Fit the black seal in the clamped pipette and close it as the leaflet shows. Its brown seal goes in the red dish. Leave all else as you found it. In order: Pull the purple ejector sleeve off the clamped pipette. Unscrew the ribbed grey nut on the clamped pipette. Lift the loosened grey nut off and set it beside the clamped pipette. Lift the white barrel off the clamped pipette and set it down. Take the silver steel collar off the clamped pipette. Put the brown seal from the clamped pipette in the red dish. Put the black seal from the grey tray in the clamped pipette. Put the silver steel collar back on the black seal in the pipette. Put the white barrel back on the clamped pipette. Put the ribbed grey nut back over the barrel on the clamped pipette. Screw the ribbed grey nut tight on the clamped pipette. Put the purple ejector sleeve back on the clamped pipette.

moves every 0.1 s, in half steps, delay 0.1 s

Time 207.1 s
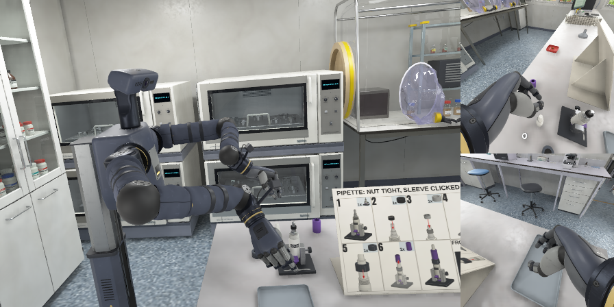C515 R530629444555584502504500400020t516522624i516571626m506544574r490540566l479539560e445568418 L532616527533580450417499444000t515463624i516444625m506457572r490460564l479461558e490568616

L522514411497532498500t500494500i500505500e504514448
L519512422497528498500t500498499i500502499
L515508441497522498500t500492498i501507498m500500499r500499499l500499499
L509504464498514499500t501486496i502514495m500500497r500500497l500500497e499520482
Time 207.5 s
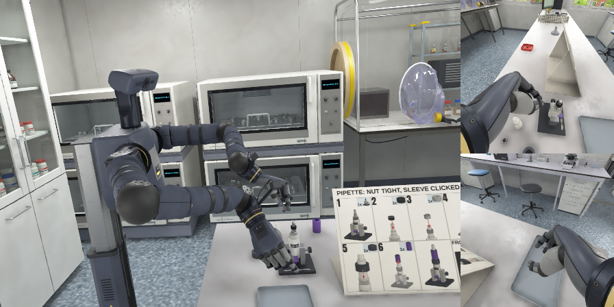C515 R530629443555584502504500400020t516522624i516571626m506544574r490540566l479539560e445568418 L537620506520579441405499467000t515460625i516448626m506457574r490460566l479461560e490572604

Lt501488497i502509497r500500497l501500497
L502500501498500499500t500497499i500499500m500500497r500500497l500500497
L500500503m500500499r500499500l500499500
Lm500500501r500500502l500500502
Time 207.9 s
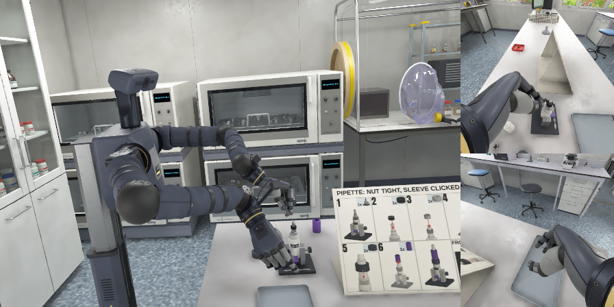C515 R530629444555584502504500400020t516522624i516571626m506544574r490540566l479539560e445568418 L538620503518578440404500471000t514460625i517450625m506457571r490460562l479461556e490574603

Lt501496499m500500502
Lt501495499i500501500m500500502r500500502l500500502
Lm500500502l500500501
Lt501492498i501504499
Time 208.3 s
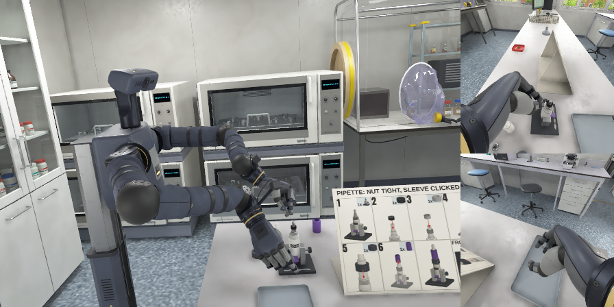C515 R530629444555584502504500400020t516522624i516571626m506544574r490540566l479539560e445568418 L538620503518578440404500471000t515461625i517450625m506457573r490460565l479461558e490574603

Lt501484495i502513495m500500497r500500497l500500497
Lt501485495l501500497
Lt502487496i502512496
Lt502488496i502511496m500500497r500500497l501499498
